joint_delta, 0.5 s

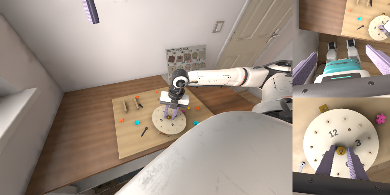R joints 52 84 -65 129 -101 82 95, 319 -355 67, 0 0 -100, -77 -64 0, 33. L joints 150 -3 -103 55 -31 112 -117, 340 -29 531, 0 0 -100, 0 -100 0, 128. Torso joints 329. Base. Camera 135 -49 542, 57 -43 -70, -60 -80 0

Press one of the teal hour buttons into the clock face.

R510505510505515513501501 B500500500
